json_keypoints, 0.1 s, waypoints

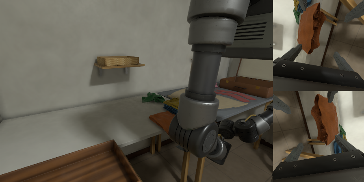R 355 -50 757, 87 19 -46, 47 2 88, 108. L 350 64 754, 88 -12 -47, -47 -2 -88, 108. Base. Camera -158 589 1234, 85 -45 -29, -47 -88 0
{"right": {"points": [250.6, -72.9, 812.2, 324.5, -51.1, 700.2, 384.5, -49.2, 813.2]}, "left": {"points": [244.8, 79.2, 809.4, 319.9, 63.2, 697.2, 380.1, 65.3, 809.9]}, "base": [0.0, 0.0, 0.000]}

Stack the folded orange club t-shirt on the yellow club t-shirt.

{"right": {"points": [264.8, -72.0, 817.2, 334.1, -50.0, 701.7, 399.1, -48.3, 814.3]}, "left": {"points": [258.8, 79.7, 811.0, 330.9, 63.1, 696.9, 394.1, 65.9, 808.0]}, "base": [0.0, 0.0, -0.001]}
